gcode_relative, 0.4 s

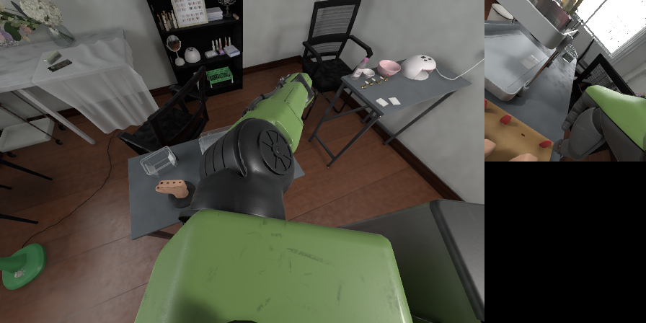R 47 -689 835, 15 -11 -98, 91 41 9, 8, tips 15 30 125, 15 64 126, 6 44 74, -10 40 66. Base. Head -82 60. Camera 59 -66 1462, 7 -49 -87, -99 -14 0

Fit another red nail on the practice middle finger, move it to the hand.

G91 G1 X-0.7 Y1.1 Z-19.1 A-1.8 B0.9 C-1.2 S8.3
